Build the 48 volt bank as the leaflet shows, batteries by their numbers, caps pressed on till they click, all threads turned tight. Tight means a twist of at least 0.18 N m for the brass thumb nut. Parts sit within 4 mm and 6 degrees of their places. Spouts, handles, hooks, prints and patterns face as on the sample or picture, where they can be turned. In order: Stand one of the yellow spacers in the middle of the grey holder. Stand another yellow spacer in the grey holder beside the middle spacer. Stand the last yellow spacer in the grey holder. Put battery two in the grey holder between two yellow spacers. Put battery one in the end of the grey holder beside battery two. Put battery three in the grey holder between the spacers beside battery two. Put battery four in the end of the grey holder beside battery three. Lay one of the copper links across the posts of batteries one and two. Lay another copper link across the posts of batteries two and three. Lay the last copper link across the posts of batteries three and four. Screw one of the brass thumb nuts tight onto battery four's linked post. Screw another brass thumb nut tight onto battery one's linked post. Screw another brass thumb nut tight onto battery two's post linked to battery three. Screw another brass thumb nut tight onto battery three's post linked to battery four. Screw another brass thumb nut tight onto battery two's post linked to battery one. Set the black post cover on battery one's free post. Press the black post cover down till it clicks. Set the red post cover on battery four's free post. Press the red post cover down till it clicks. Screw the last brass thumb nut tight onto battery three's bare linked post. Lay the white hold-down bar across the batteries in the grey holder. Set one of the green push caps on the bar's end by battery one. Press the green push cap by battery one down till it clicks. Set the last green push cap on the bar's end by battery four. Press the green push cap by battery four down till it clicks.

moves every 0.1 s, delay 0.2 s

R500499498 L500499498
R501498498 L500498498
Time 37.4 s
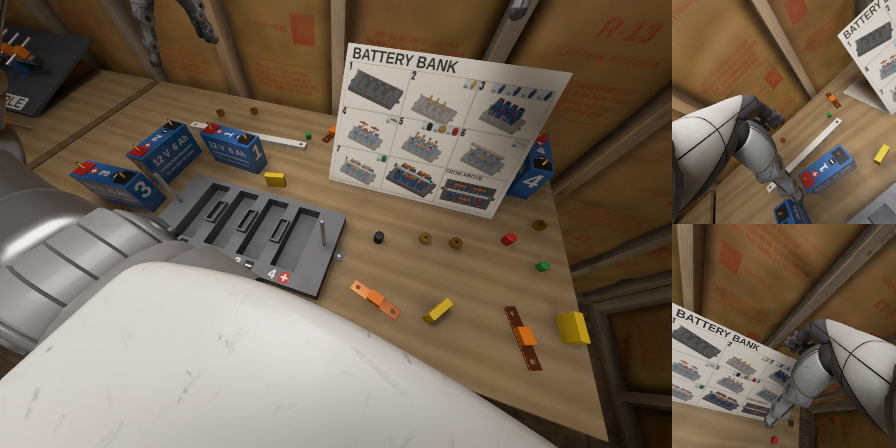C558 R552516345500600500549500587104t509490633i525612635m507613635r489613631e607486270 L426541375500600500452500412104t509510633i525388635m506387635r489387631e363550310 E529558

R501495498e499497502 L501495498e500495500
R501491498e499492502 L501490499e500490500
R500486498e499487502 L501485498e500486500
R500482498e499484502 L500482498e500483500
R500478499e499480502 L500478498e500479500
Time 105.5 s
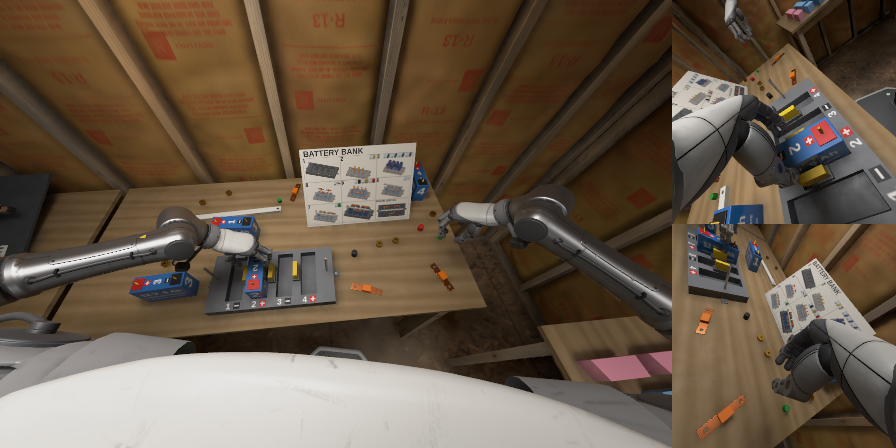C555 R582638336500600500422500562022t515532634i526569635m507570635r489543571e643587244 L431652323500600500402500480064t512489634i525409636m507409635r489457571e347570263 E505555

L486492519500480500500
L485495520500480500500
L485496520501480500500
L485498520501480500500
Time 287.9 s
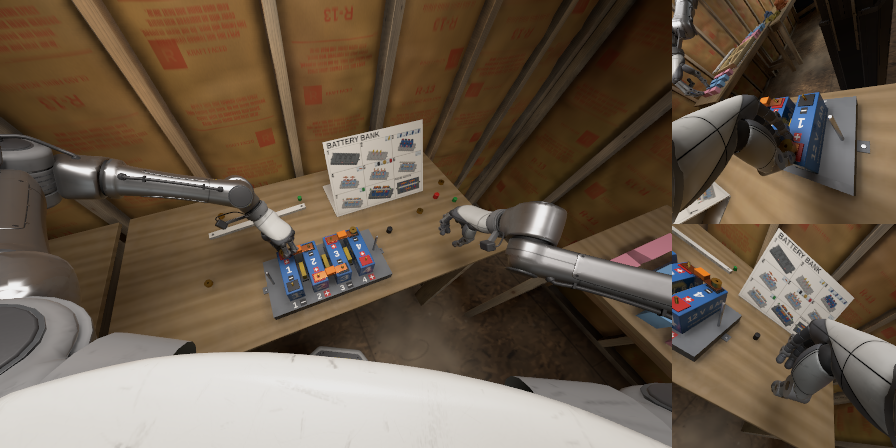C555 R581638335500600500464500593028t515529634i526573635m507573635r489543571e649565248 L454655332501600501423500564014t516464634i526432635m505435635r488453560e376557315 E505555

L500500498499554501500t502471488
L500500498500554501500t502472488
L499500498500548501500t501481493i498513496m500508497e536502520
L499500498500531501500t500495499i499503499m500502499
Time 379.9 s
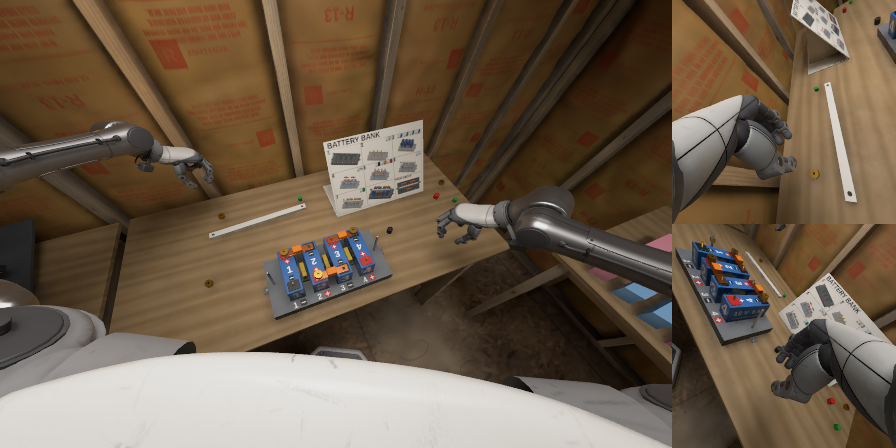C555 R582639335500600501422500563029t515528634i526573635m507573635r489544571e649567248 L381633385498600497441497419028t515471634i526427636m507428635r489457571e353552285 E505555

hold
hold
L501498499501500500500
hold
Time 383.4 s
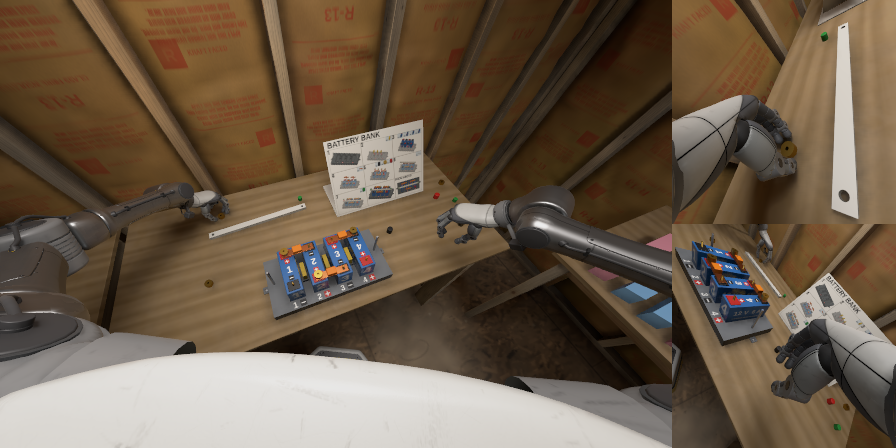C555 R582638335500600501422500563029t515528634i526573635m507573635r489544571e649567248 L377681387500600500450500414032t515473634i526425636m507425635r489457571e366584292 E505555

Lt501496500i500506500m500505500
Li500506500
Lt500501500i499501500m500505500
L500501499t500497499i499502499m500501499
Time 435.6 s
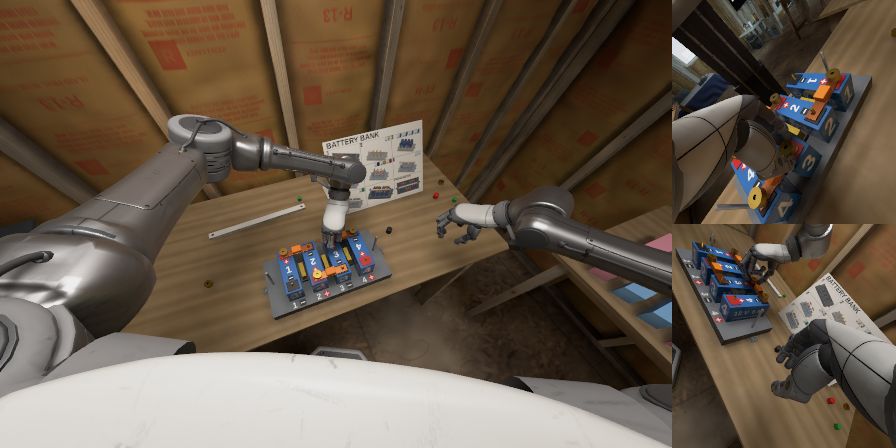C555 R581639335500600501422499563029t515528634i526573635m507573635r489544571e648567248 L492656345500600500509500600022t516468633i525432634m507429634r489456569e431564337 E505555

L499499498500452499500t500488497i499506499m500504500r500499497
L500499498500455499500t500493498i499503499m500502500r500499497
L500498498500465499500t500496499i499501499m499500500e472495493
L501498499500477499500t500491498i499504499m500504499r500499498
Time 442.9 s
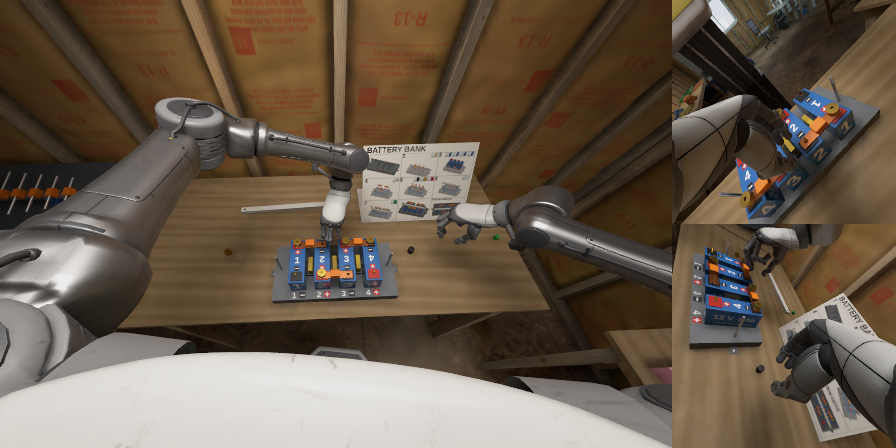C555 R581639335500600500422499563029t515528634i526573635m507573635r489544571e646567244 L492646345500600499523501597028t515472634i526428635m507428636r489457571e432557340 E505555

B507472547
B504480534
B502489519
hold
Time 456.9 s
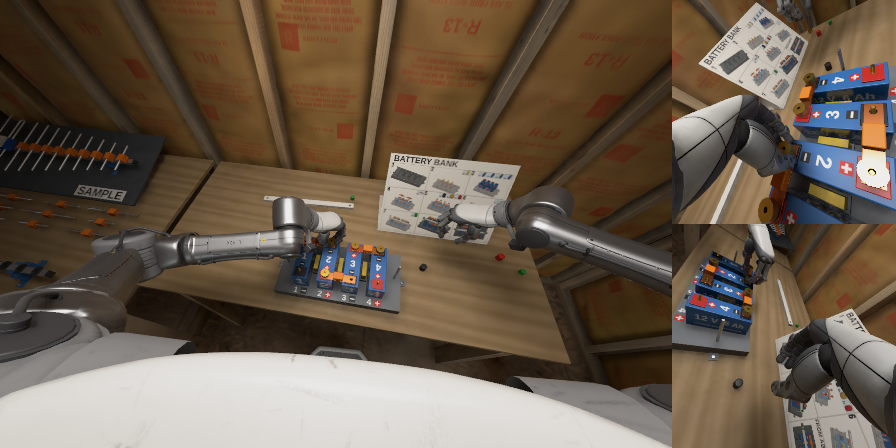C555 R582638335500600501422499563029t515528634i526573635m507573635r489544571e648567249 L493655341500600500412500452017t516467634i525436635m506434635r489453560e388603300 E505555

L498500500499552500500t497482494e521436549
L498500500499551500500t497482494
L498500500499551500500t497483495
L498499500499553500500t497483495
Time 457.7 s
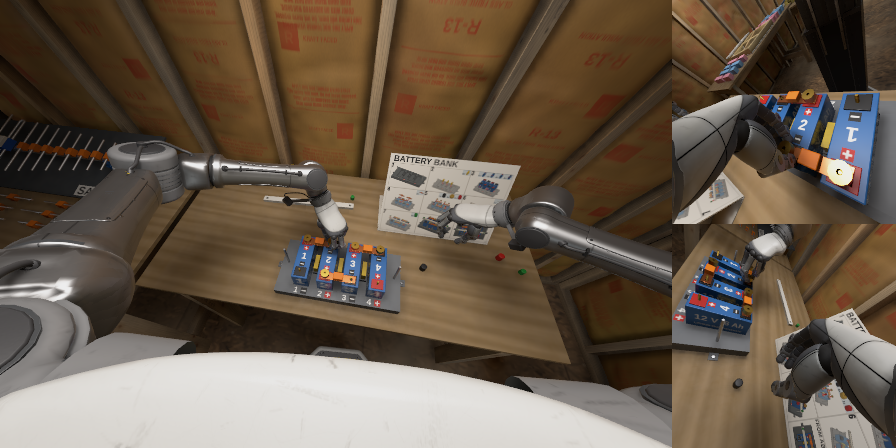C555 R582638335500600500422500563029t515528634i526573635m507573635r489544571e648567249 L492655340501600501454500589017t516467634i525436635m507434635r489453560e410572331 E505555

L500499499500556501500t497482494
L500499499500556501500t497482494e548494508
L500499499500549502500t498488497i500503499m500508497
L500499499501532502500t499497500i500501500m500502500
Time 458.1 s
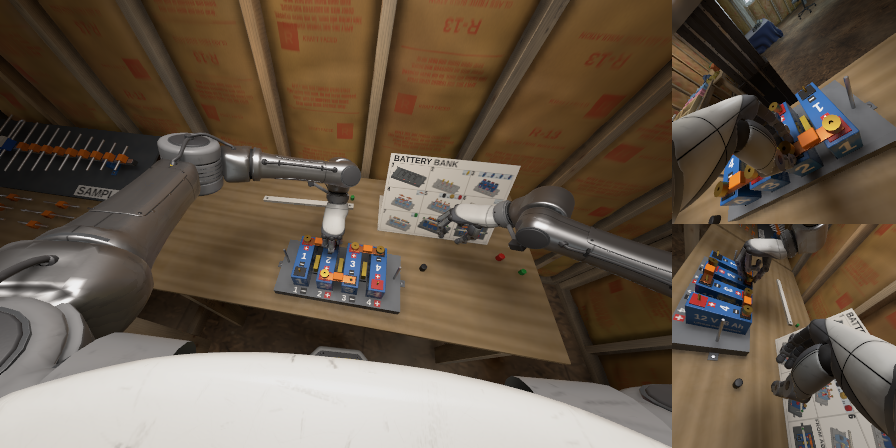C555 R581639335500600500422500563029t515528634i526573635m507573635r489544571e648567248 L492655341501600499522500598017t516468634i525436635m507434635r489453560e425571335 E505555

L500499499501514501500t500501500i500499500m500499500
hold
Lt500501499i499499499m500499499
Li500499500
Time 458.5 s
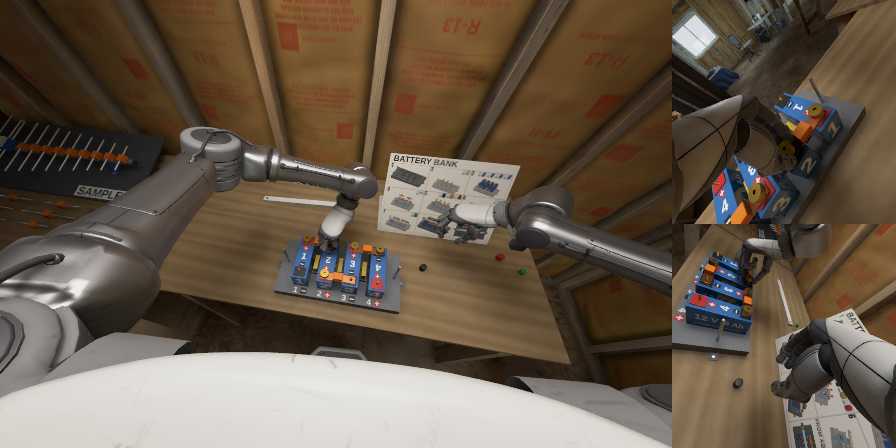C555 R581638335500600501422499563029t515528634i526573635m507573635r489544571e648567248 L492655341500600499557500582020t515469635i526435635m507433636r489453560e435569336 E505555

L499500498500501500500t500503500i500496500m500496500
Lt499504500i500495500m500496500
Li500497500
Lt500501500i500497500r500501503
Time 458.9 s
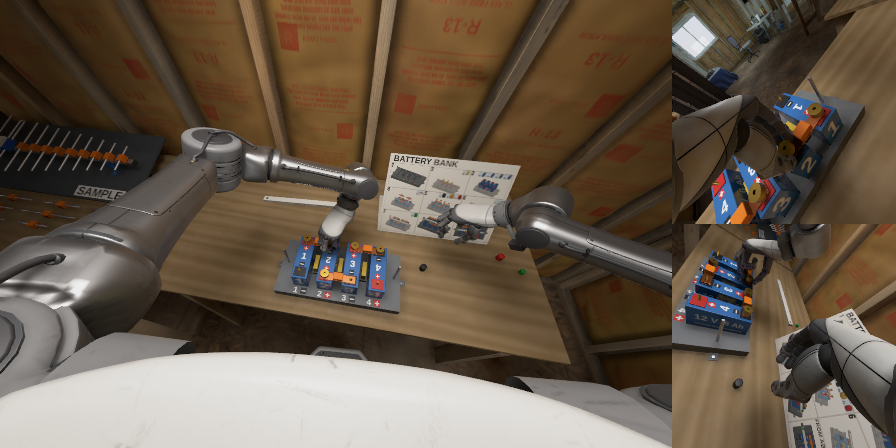C555 R581638335500600501422499563029t515528634i526573635m507573635r489544571e648567248 L492655341500600499558500581024t515471634i526432635m507430635r489453560e435569336 E505555

Lt500498500r500503506
Lr500503507
L498499499r500502507
hold
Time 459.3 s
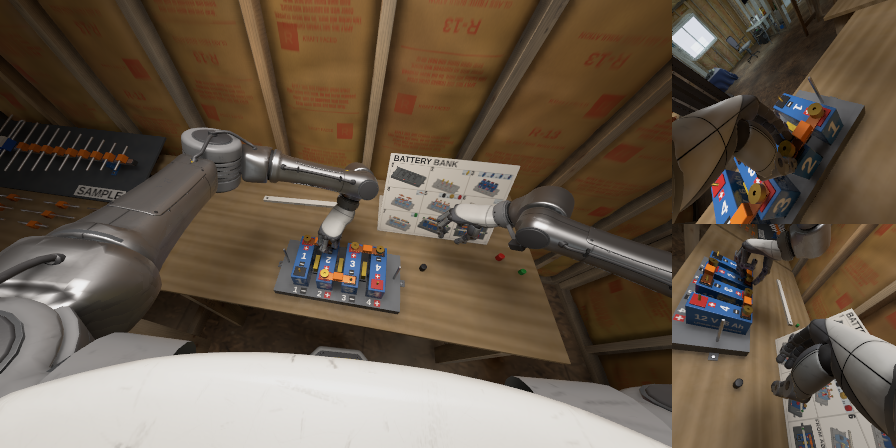C555 R581638335500600501422499563029t515528634i526573635m507573635r489544571e648567248 L492655341500600499558500581028t515472634i526428635m507428635r489456566e435569336 E505555

Lr500500503
hold
hold
L499493499500494500500
L500485499500486500500
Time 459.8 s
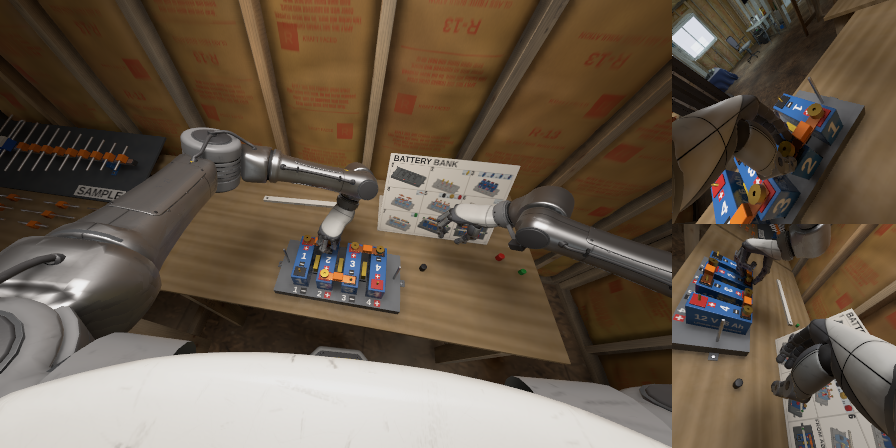C555 R581638335500600501422499563029t515528634i526573635m507573635r489544571e648567248 L492655341500600499558500581028t515472634i526428635m507428635r489457571e435569336 E505555

L500486500500471500500e483495500
L499493499500455500500e471500497
L498498499500446500500e460505493
L498499499500443499500i500499500r500500501
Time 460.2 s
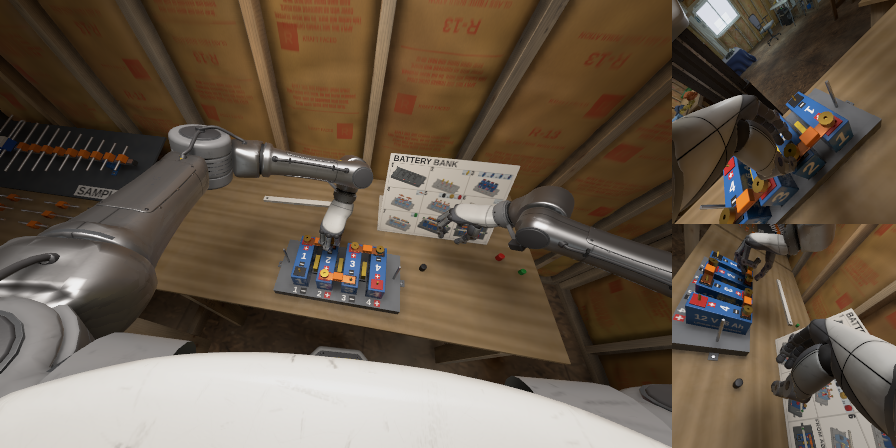C555 R581639335500600501422499563029t515528634i526573635m507573635r489544571e648567248 L492651341500600500522500598028t515472634i526428635m507428635r489456571e427568336 E505555

L499500499500443499500e451504487
L499500499500443499500
L499500499500443499500
L498500499501442499500
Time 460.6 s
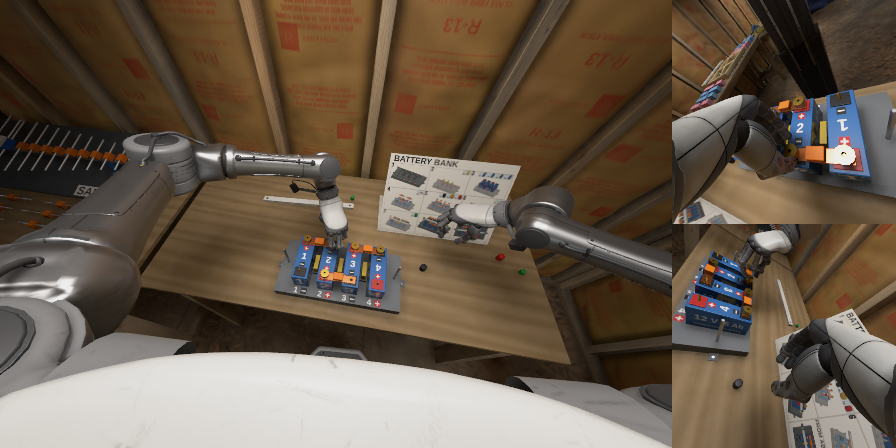C555 R581638335500600501422499563029t515528634i526573635m507573635r489544571e648566248 L493651341499600500444499583028t515472634i526427635m507428635r489457571e408569331 E505555

L498500499501444499500
L500499497500447498500e462532466
L501499496500447498500e468563452
L499500497501445499500e481576446
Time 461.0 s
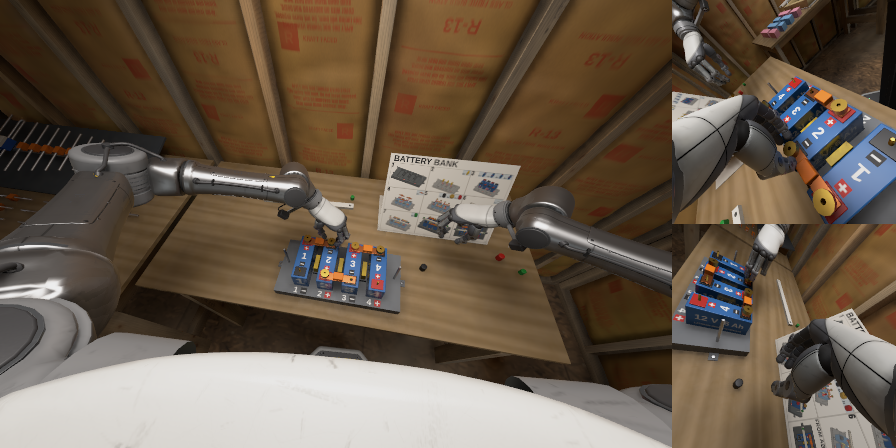C555 R582639335500600501422499563029t515528634i526573635m507573635r489544571e648567248 L493651341498600499402498518028t515472634i526427635m507428635r489456571e390573321 E505555

L499499499502443499500
L500499500503442499500
L501500500502442500500
L500500499502442500500
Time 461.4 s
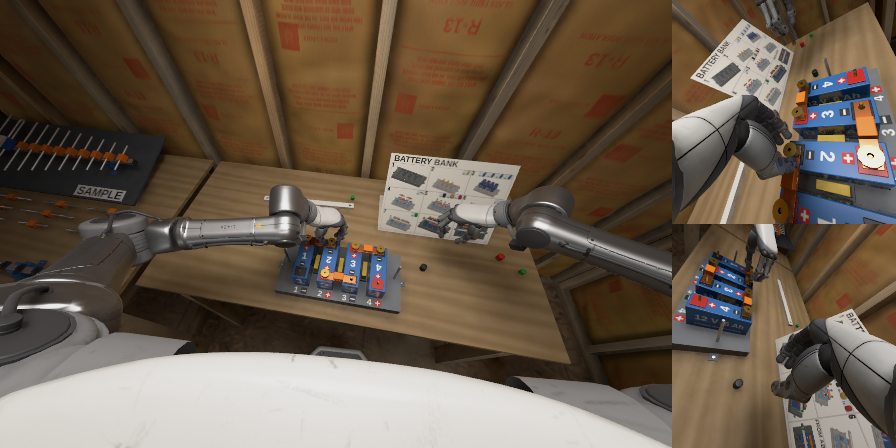C555 R582638335500600501422499563029t515528634i526573635m507573635r489544571e649566249 L493651341500600498413499451028t515472634i526427635m507428635r489456571e386596306 E505555

L500499499502442500500
L500499499502442501500e563542478
L500502498501450502500
L500508498501465502500
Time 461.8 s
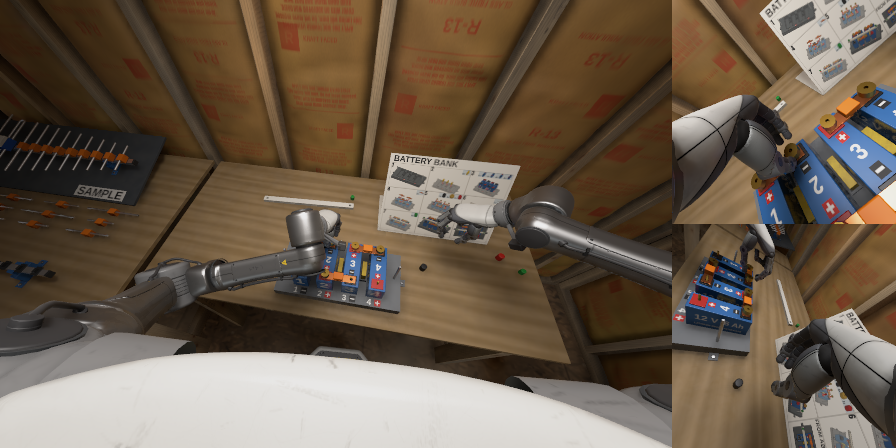C555 R582638335500600501422499563029t515528634i526573635m507573635r489544571e648567249 L492651341501600499488500401028t515472634i526427635m507428635r489456571e408624288 E505555

L499511498501480501500t501497500i500502500m500503500
L498507499501491501500t501495500i500504500m500505500
L498502499
Lt500501500i500504500m500505500
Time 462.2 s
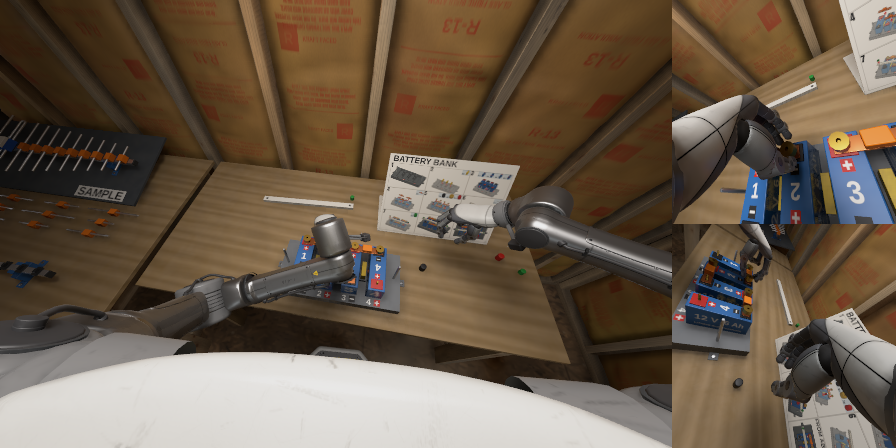C555 R581639335500600500422499563029t515528634i526573635m507573635r489544571e648567249 L492654341500600500522500402026t515470634i526428635m507429635r489456571e419630284 E505555

Li500504500m500503500
Lt500499500i500501501m500501500
L499500499500512500500t502479494i499507498m499509496r500500498
L499500499500533500500t504466487i498513494m499515492r500500497e459482514
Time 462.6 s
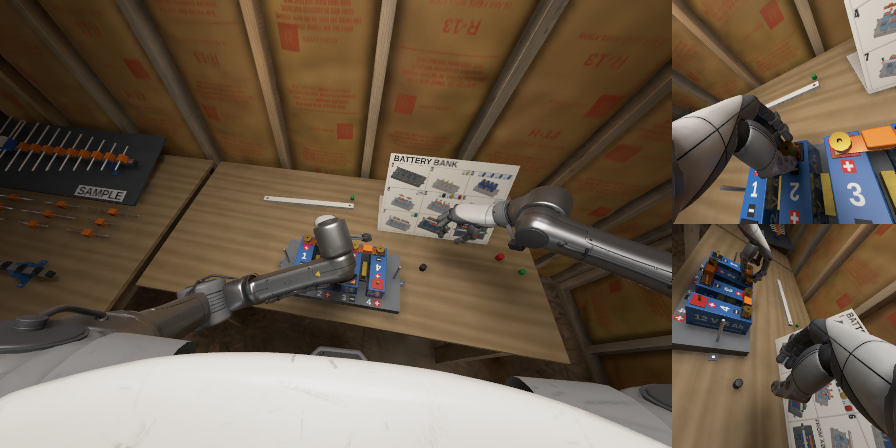C555 R581639335500600501422499563029t515528634i526573635m507573635r489544571e648567249 L492654341500600501523501403022t515470634i526433635m507433636r489456571e420630284 E505555

L498499499500549500500t503470489i498512495m499514493r500500497
L498499500499555499500t503467486i498513495m499516492r500500497
L498499500499555499500t504463483i497516494m499519491r500500497e445453527
L499499499500555499500t505458479i497518493m499521489r500500497
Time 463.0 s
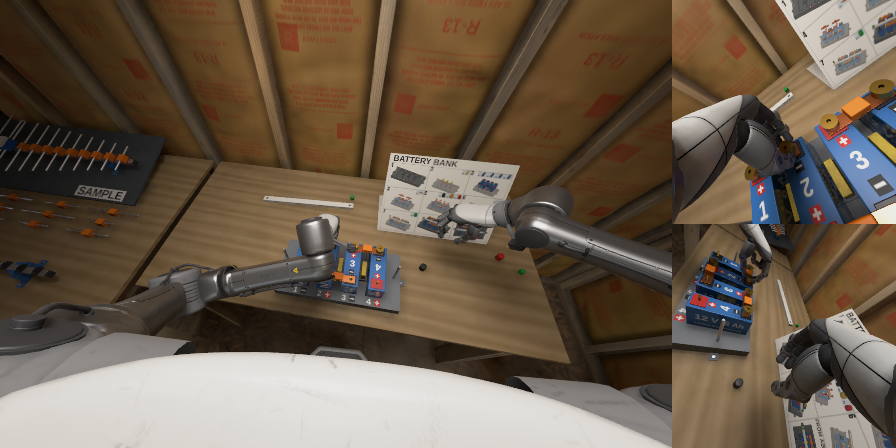C555 R581638335500600501422499563029t515528634i526573635m507573635r489544571e648567249 L492655341499600501474500404016t516466634i526434634m506434635r489456569e406624288 E505555

L499499499500555499500t506454475i496521491m500524487r500500497
L499498499499556499500t506452472i496524489r500499497
L500498500498554499500t505455475i496523489m505516491r500499497
L500499499498552499500t504459478i495521491m502516491r500499497
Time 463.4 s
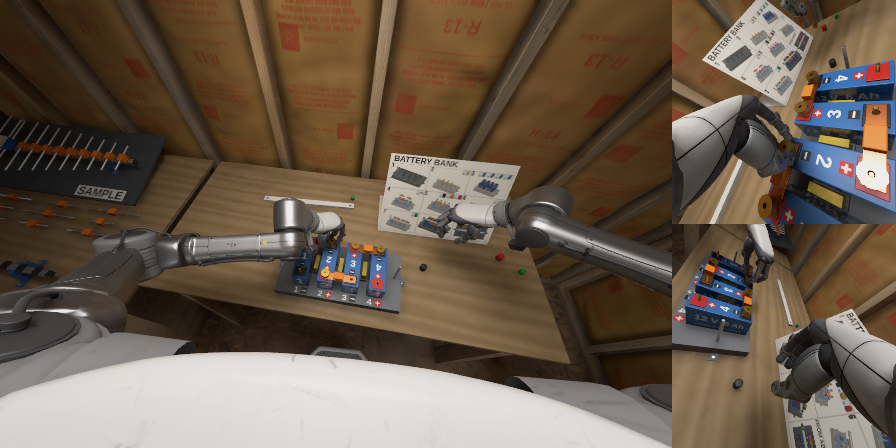C555 R582638335500600501422500563029t515528634i526573635m507573635r489544571e649567249 L493655341498600501413499451012t516464633i526433635m502439633r489456565e388603301 E505555

L500499498499550499500t503465483i493515494m501514493
L500499499499549499500t501472488i496513495m502510495r500499498e533457538
L500499499499550500500t500476490i497512496m504509496
L500498498499552500500t500477491i497514495m503509496r500498499
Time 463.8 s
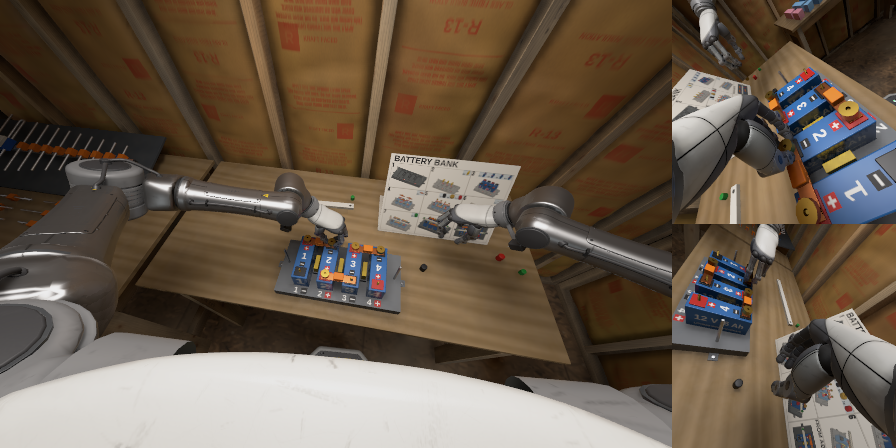C555 R582638335500600501422500563029t515528634i526573635m507573635r489544571e648567249 L492655341500600501405500531013t516464633i527433635m504437634r489455561e393571324 E505555

L500498497499555500500t499478492
L500499497499556501500t500474490i496516494m501511495
L499499496500556501500t500471487i496517493m500513494e555500516
L498498497500555501500t501468486i496518493e554496514
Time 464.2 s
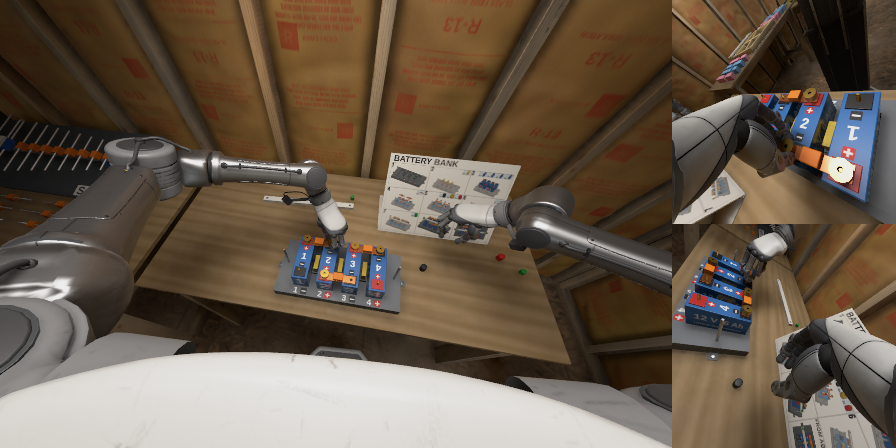C555 R581638335500600500422500563029t515528634i526573635m507573635r489544571e648566248 L493655341501600500453500588014t516465633i527433635m506436634r489453560e411570331 E505555

L498499497500555502500t501466485m500514494
L498498497500555502500t502464483i495519492m500515493
L498498498500551501500t501473489i496513495m500510495e540495505
L498498498500534501500t500492498i499504499m500503499
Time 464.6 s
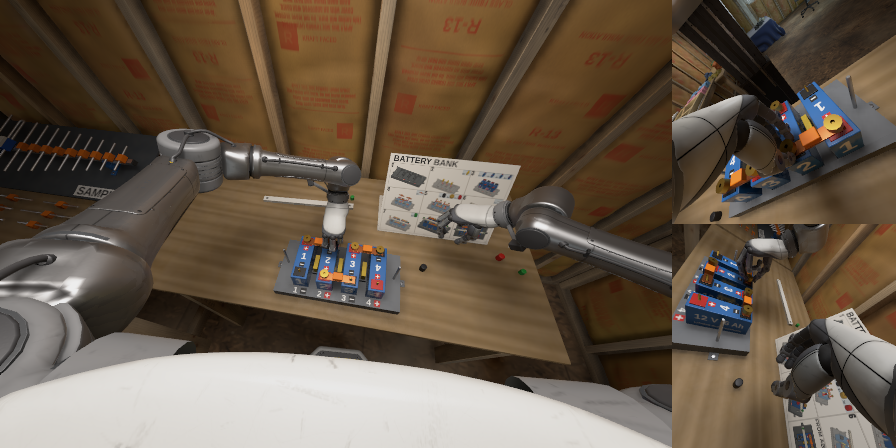C555 R581639335500600500422499563029t515528634i526573635m507573635r489544571e648566248 L492655341501600500530500595014t516465633i527434634m507436634r489453560e429569336 E505555

L498498498501516501500t500501500i501500500m499500500
Li500499500m500499500
Lm500499500
L498499500t500499500i500499500m500498500
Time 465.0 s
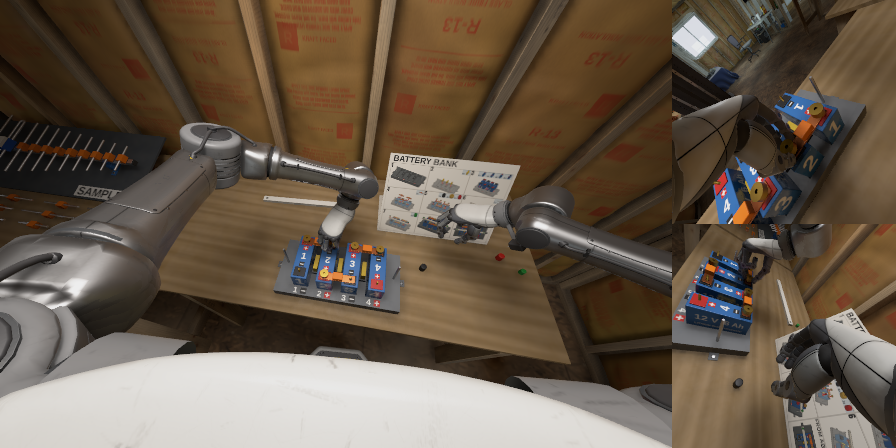C555 R581638335500600501422499563029t515528634i526573635m507573635r489544571e648567248 L492654340501600499558500581018t516468634i528433635m506435634r489453560e435567337 E505555

Lt500501499i500496500m500496499
Lt500502499i501495500m500496499
Li501495500m500496500
L498498499500498500500i501495500m500499500
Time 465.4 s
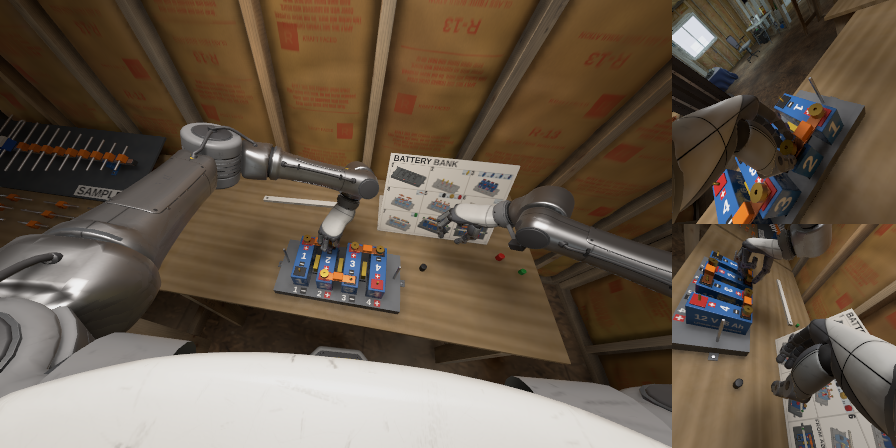C555 R581638335500600501422499563029t515528634i526573635m507573635r489544571e648567248 L492654341500600500558500582022t515469633i527430634m506432634r489453560e435567337 E505555

L498492499500491500500
L498487499500481500500m500501500
L499490499500465500500t500500501i499500501m500499501r500501503
L499497498500451500500t500501501i498502501m501498501r500503506e466503495
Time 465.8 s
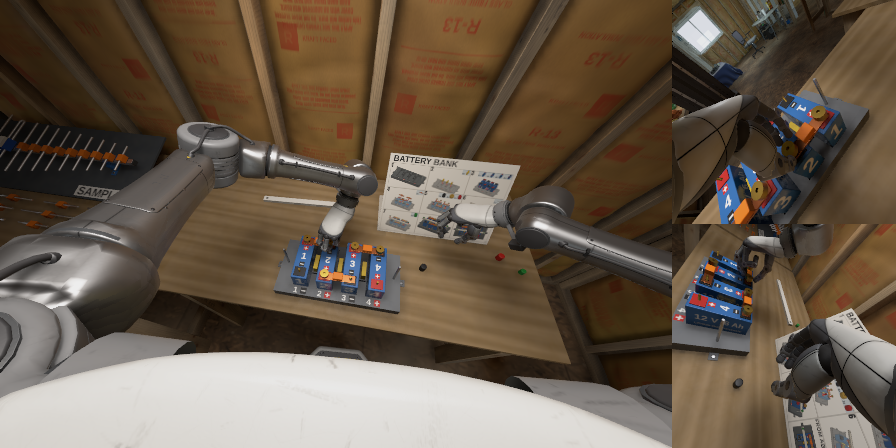C555 R581638335500600501422499563029t515528634i526573635m507573635r489544571e648567248 L492652341500600500551500586026t515470633i528426634m506430634r489453560e434567337 E505555

L498500499500444500500r500503507
L498499499500443499500m501498500r500502507e453503490
L499499499500442499500r500501505
L499499499500442499500
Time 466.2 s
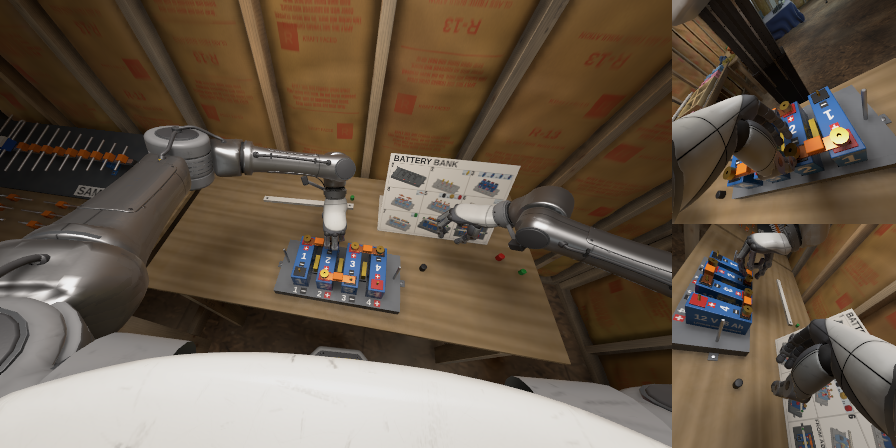C555 R581639335500600501422499563029t515528634i526573635m507573635r489544571e648567248 L492651341499600500484500599027t515471634i526427635m507429635r489456567e421567335 E505555

L499500499500443499500i499500500m500499501r500500502e452497482
L498501499501444499500
L499500498501446498500e459510476
L501499496501449498500e461545462
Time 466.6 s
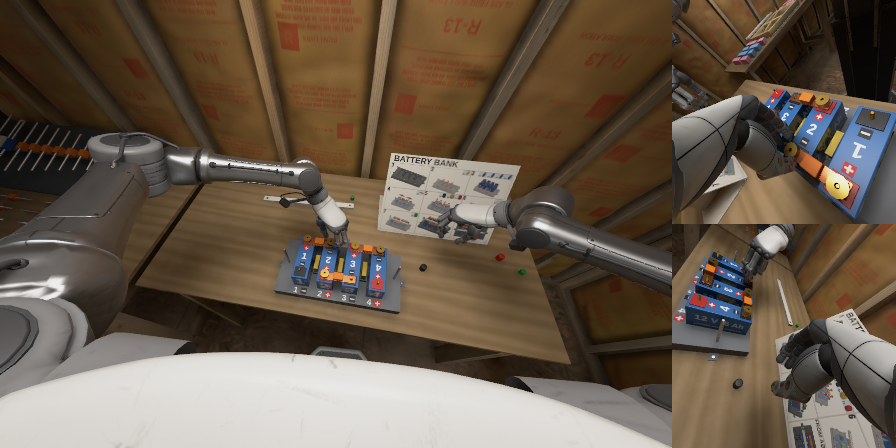C555 R582638335500600501422499563029t515528634i526573635m507573635r489544571e648567248 L492651341498600500417499555028t515471634i526428635m507427635r489457571e401567329 E505555

L500499496501449498500e470570450
L499500498501445499500e484577446
L499500499502443499500
L500499499502442499500
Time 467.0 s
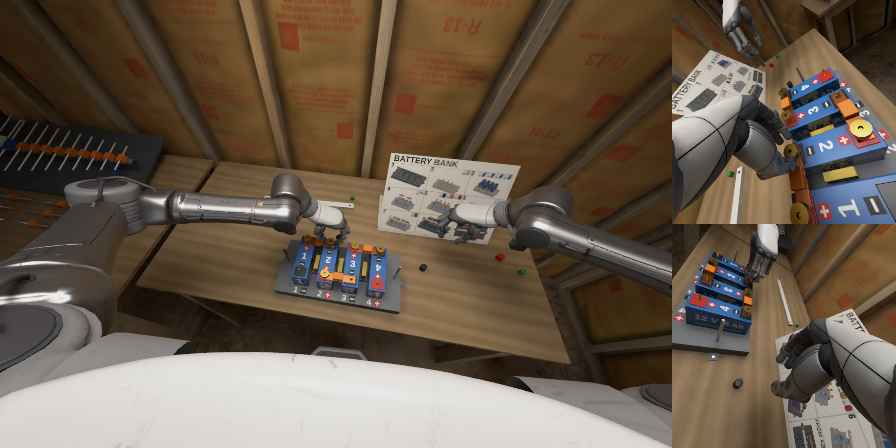C555 R582638335500600501422499563029t515528634i526573635m507573635r489544571e648567248 L492651341499600499401498484028t515471634i525428635m507427636r489457571e387581315 E505555

L501499499502442499500
L501500499502442500500
L500500499502442501500e557550476
L500500499501443502500
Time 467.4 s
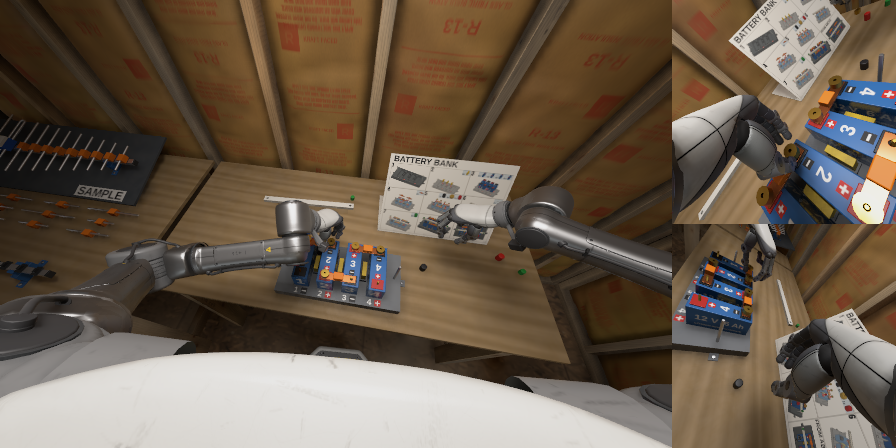C555 R582639335500600501422499563029t515528634i526573635m507573635r489544571e648567249 L493651341501600499454499411028t515471634i525428635m507427636r489457571e397616293 E505555

L500504498501455502500
L500509497501469501500m500502500
L499509498501484501500t501497500i500504500m500505500
L498505499501494501500t501496500m500506500
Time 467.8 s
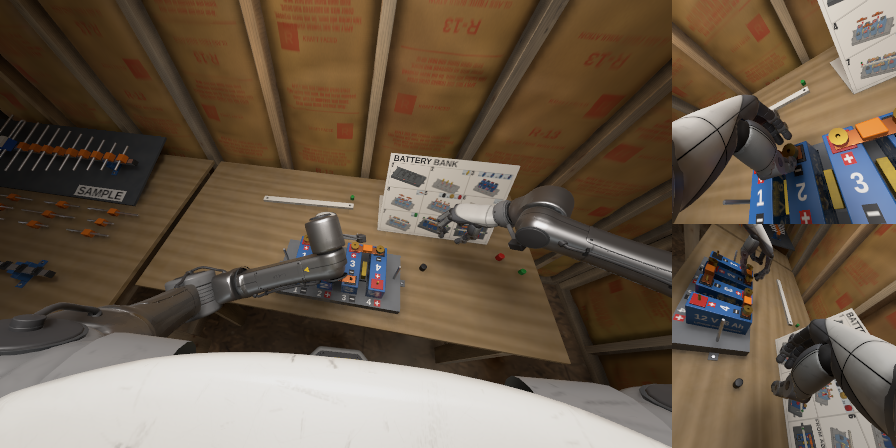C555 R581639335500600501422499563029t515528634i526573635m507573635r489544571e648567249 L492652341501600499513499401028t515471634i525428635m507427636r489457571e414627287 E505555

Li500505500m500506500
L499500499t500497500i500505500m500500499
Lt501485496i499507498m499508497r500500499
L499500499500501500500t504465485i498516493m499517491r500500497
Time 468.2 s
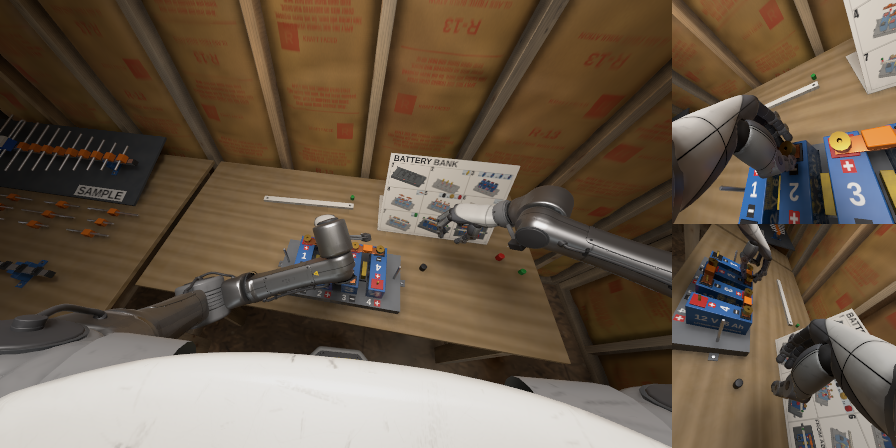C555 R581638335500600501422500563029t515528634i526573635m507573635r489544571e648567249 L492654341500600500522500403021t515469634i525432635m507432636r489457571e419629285 E505555

L499499499500517500500t506457478i497520491m499523489e478489509
L499499499500539500500t504464483i497516493m499518491r500500497
L499499500500552500500t505459479i496519492m498522489r500500497
L498499499500555499500t506456476i496521491m496525487r500500497e442458524
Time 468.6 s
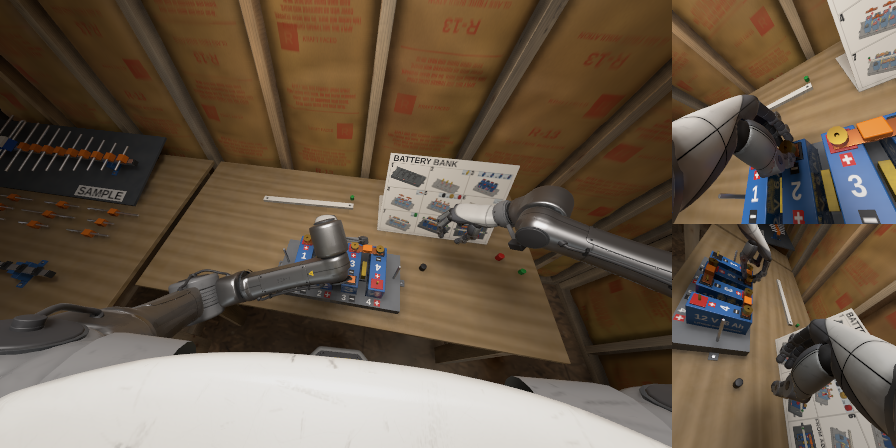C555 R581639335500600501422499563029t515528634i526573635m507573635r489544571e648567249 L492655341499600500497500400016t516466633i526435634m509433635r489457568e410625288 E505555

L498499499500555499500t506454474i496522490r500500497
L498499499499555499500t506457477i496520492m494525488r500499497
L498499500499555499500t505462481i497516493m498522489r500499497
L498500500499555499500t504464483i499516494m500520490r500499497
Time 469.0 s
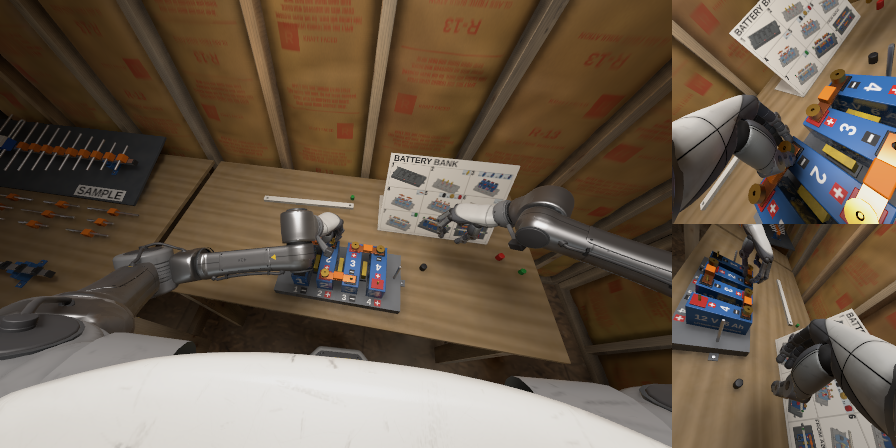C555 R582638335500600501422499563029t515528634i526573635m507573635r489544571e648567249 L493655341499600501427500432015t516465633i523435634m506433635r489456564e390606299 E505555

L498500500499553499500t503467485i499515494m500519491
L499499500499550499500t503468486i499513495m498518491r500499498
L499500501499548500500t503470488i499512496m497518492
L498500501499547500500t502471488i498511496m498517492r500498499
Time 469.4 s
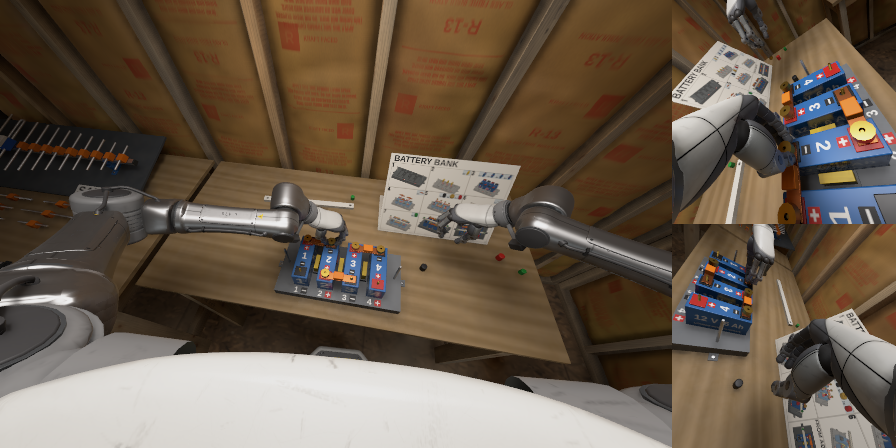C555 R582638335500600501422500563029t515528634i526573635m507573635r489544571e649567249 L493655341500600501400500501015t516466633i525436634m508433635r489455561e388578318 E505555

L499499501499548500500t503470487i498512496m500518492
L500499500499552500500t503468486i497514495m500520491
L500499500499555500500t503466484i498515494m500521490
L500499499499556501500t503465484
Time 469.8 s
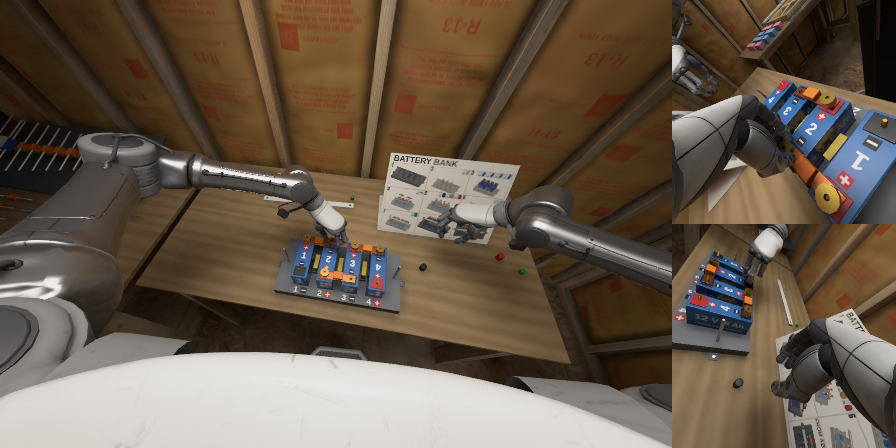C555 R582638335500600501422499563029t515528634i526573635m507573635r489544571e648567249 L492655341500600501424500565015t516465633i525436634m506432635r489453560e402567330 E505555

L501499498499555501500t503466485e555502515
L501499498500555501500t503467485i497513495m499520490
L500499498500556501500t502467486m499519491
L500499497500556501500t502468486i497512495e549496507
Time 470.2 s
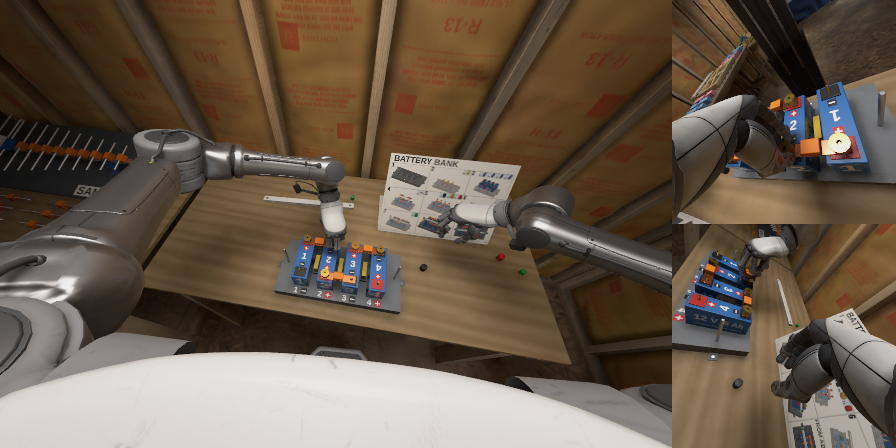C555 R581638335500600500422500563029t515528634i526573635m507573635r489544571e648566248 L492655341501600500492500600015t516465633i526436634m507432635r489453560e421568335 E505555

L500499497500550501500t501478492i499508497m498513495
L500499497500532501500t500494498i500502499m499503499
L500499497500514501500t500500499i500499500m500499500
Lt500500499
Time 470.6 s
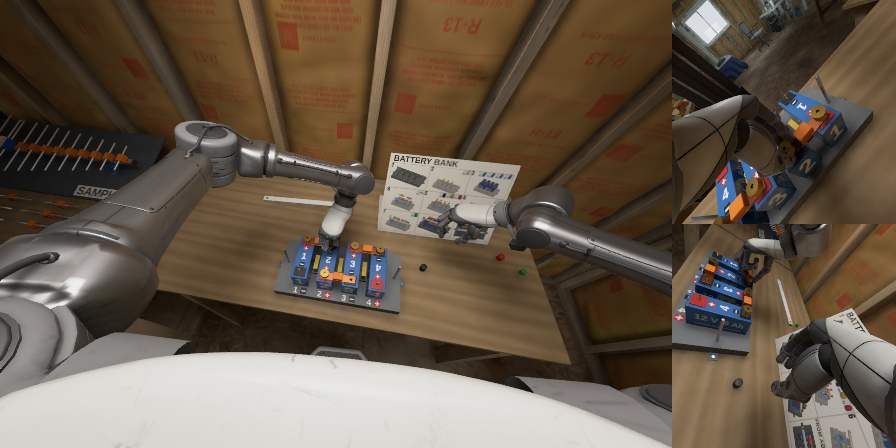C555 R581638335500600500422499563029t515528634i526573635m507573635r489544571e648566248 L492655341501600500552500585016t516466633i526436634m507432635r489453560e433567337 E505555

Lt500499500i500499500m500499500
Lt500499500i500499500m500499500
Lt500502500i500496500m500496500
Li500496500
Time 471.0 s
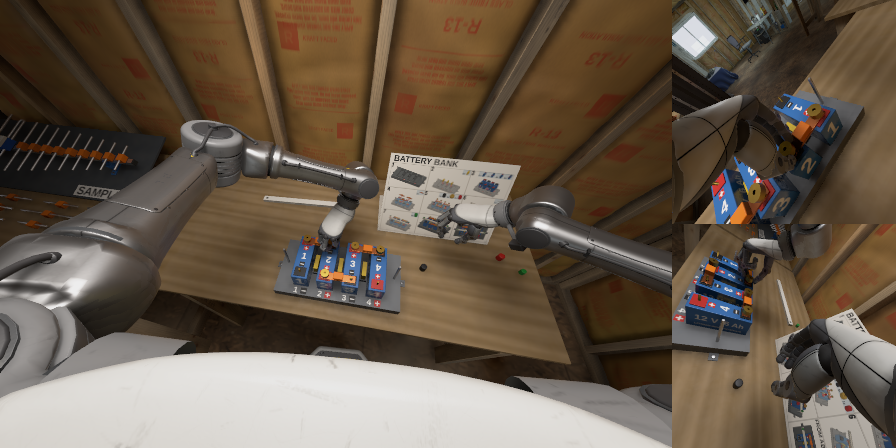C555 R581638335500600501422499563029t515528634i526573635m507573635r489544571e648566248 L492655341500600500558500582021t515469634i526434634m507431635r489453560e436566337 E505555

hold
L499497499500498500500i500499500
L499491499500491500500
L498487499500479500500
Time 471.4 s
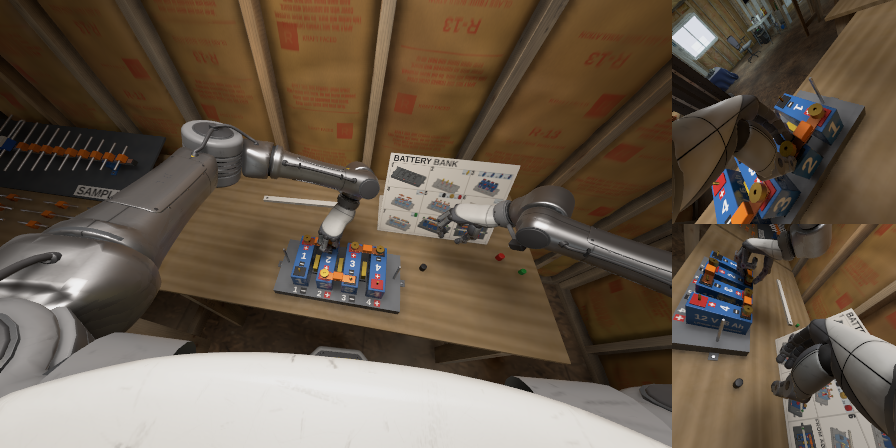C555 R581638335500600501422499563029t515528634i526573635m507573635r489544571e648566248 L492654341500600500557501582026t515471633i526430634m508427635r489453560e436566337 E505555

L498491499500463499500i500499501r500502504e476498499
L498497499500450499500t500500501i500498501m499500500r500503507e465501496
L498499499500444499500r500503507
L498499499500442500500r500501506
